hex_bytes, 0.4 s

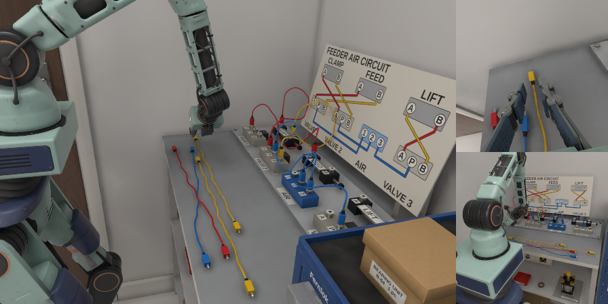R -92 447 1109, -21 62 76, 96 0 27, 24. Base. Camera 504, 1 43 90, 100 -2 0

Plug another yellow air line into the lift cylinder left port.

85F7F7AAB7EC80A816DAF800800800
